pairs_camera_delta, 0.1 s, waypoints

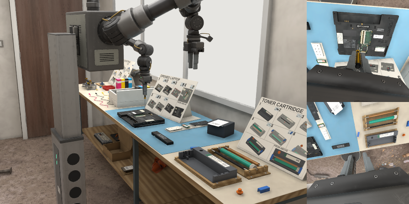R 194 -175 1617, 0 97 24, 48 21 -85, 30. L -56 -59 2177, 1 97 24, -28 -23 93, 14. Base. Camera 1457, 0 -97 -24

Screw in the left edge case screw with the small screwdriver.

R: position x=+1 y=+0 z=-1 rotation rx=-0.3 ry=+0.3 rz=+0.4 | L: position x=-58 y=-17 z=+78 rotation rx=-0.1 ry=-11.6 rz=-2.8 grip=-14 | base forward=+0 left=+0 turn_left=-0.1
